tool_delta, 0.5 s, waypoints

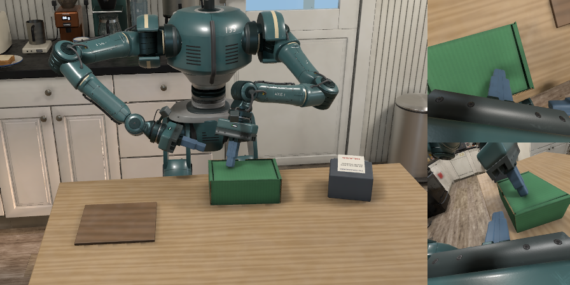R -43 692 1520, 95 31 -12, -12 0 -99, 0. L 43 706 1440, -19 91 -36, -89 -1 46, 0. Base. Camera 1655, 0 41 91, 100 1 0

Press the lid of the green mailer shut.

R519529514485485512500 L500474447486504486515 B500500500
